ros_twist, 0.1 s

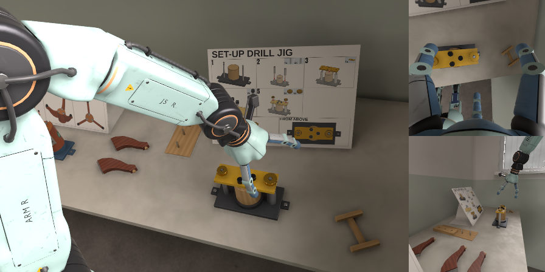R 369 -245 231, 32 -20 -92, -55 -84 -1, 142, tips 0 -82 146, 71 40 147, -71 41 146. Base. Camera -102 -388 904, 57 33 -75, 32 -93 -17

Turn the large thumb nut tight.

twist: {linear: {x: -0.136, y: 0.087, z: 0.046}, angular: {x: -0.11, y: 0.00, z: 0.29}}
gripper: {position: 0.142}
thumb: {thumb_x: 0.000, thumb_y: 0.000, thumb_z: 0.000}
index: {index_x: 0.000, index_y: 0.000, index_z: 0.000}
middle: {middle_x: 0.000, middle_y: 0.000, middle_z: 0.000}
cmd_vel: {linear: {x: 0.000, y: 0.000}, angular: {z: 0.00}}
